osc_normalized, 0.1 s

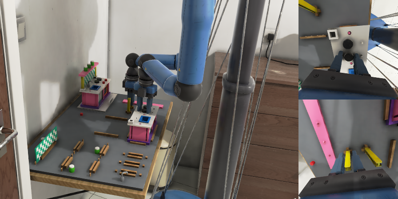R 373 -228 811, 0 0 -100, 0 100 0, 26. L 267 -27 874, 0 0 -100, -97 26 0, 36. Base. Camera 36 1354 1536, 14 -91 -40, -98 -18 7

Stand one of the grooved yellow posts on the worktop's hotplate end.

[-0.002, -0.002, -0.004, 0.000, 0.000, 0.000, 0.44, 0.000, 0.000, 0.000, 0.000, 0.000, 0.000, 0.13, 0.000, 0.000, 0.000]
